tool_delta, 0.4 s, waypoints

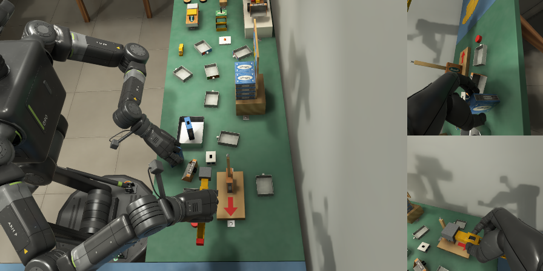R -82 878 452, 1 81 59, 100 0 -2, 8, tips 17 30 124, 15 61 125, 6 45 62, -10 43 56, -22 42 51. L -210 1089 712, 32 91 26, -62 0 78, 42, tips 15 -18 125, 24 -75 126, 6 -75 125, -10 -40 63, -22 -39 58. Base. Camera 1143, -8 81 58, 100 9 0

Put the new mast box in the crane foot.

R500500500500500500492t500514496i502486495m500500500r500500500l500500500 L498500500500538500501t500500500i500501500m500500500r500500502l500500501 B500500500
